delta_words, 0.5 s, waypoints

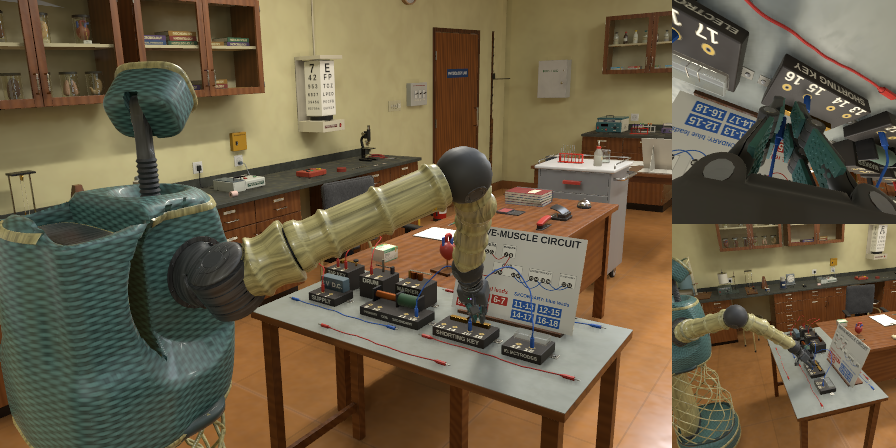R 403 706 1666, 28 81 52, -88 0 47, 11. Base. Camera 817, -1 24 97, 100 4 0

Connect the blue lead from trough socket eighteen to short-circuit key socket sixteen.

R right 2 down 18 near 1 tipaway 0 close 5 B500500500
